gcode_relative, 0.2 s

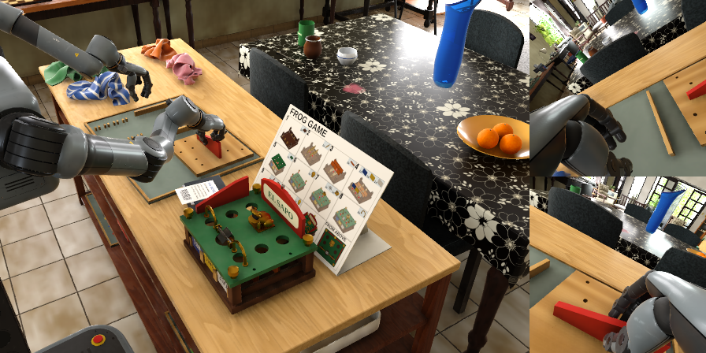R 672 169 63, 8 25 -97, 100 -2 7, 17, tips 17 30 124, 25 64 125, 6 64 125, -13 40 66. L 539 391 175, 1 0 -100, -96 -26 -1, 21, tips 17 -28 124, 25 -66 124, 6 -66 125, -13 -41 66. Base. Camera -54 -1170 983, 47 66 -58, 81 -58 -1

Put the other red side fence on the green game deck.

T1 G91 G1 X0.0 Y0.0 Z0.0 A0.0 B0.0 C0.0 S7.9
T1 M100 (thumb) 0.0 2.4 0.0
T1 M100 (index) -0.6 -2.5 0.1
T1 M100 (middle) 0.0 -2.4 0.1
T1 M100 (ring) 0.0 0.1 -1.0
T2 G91 G1 X0.0 Y0.0 Z0.0 A0.0 B0.0 C0.0 S20.7
